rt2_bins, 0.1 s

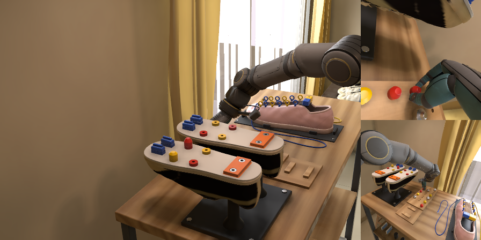R 642 -62 30, 0 -1 -100, 70 71 0, 5, tips 13 26 104, 13 52 105, 6 36 59. Base. Camera 142 851 612, 50 -76 -42, -85 -53 -6

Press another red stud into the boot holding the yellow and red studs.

0 128 128 131 128 128 128 255 128 128 128 128 128 128 128 128 128 128 128 128
